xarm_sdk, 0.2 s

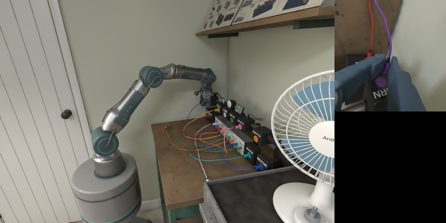R 666 338 153, 1 53 -84, -1 84 53, 11. Base. Camera 268 -860 568, 11 93 -35, 99 -14 -7
arm.set_servo_cartesian([665.5, 338.0, 153.2, 147.7, 0.9, -179.9])
arm.set_gripper_position(103)
base.move(0.0, 0.0, 0.0)

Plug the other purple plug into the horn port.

arm.set_servo_cartesian([666.2, 337.8, 153.2, 147.6, 1.2, -180.0])
arm.set_gripper_position(78)
